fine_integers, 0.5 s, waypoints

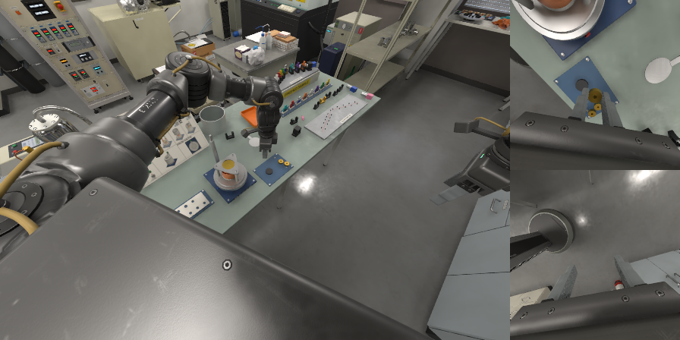R 480 -310 1181, 0 0 -100, 88 -48 0, 69. L 586 194 958, 1 0 -100, 94 33 1, 23. Base. Camera 116 30 1547, 51 23 -83, 41 -91 0
47984,-30953,118148,-27047,-15956,18,6889,58562,19408,95838,18084,25560,143,2326,0,0,0

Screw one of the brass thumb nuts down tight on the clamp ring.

47948,-30956,118142,-27058,-15959,12,6889,48130,23528,100615,16365,26783,89,1340,3,0,1
